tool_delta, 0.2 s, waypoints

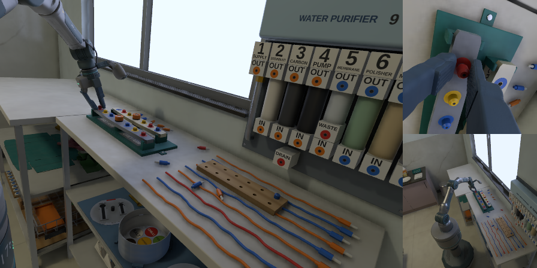R -422 290 1036, 22 95 22, 67 -31 68, 20. Base. Camera 1197, 5 33 94, 99 -15 0

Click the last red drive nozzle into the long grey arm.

R500500501500501500488
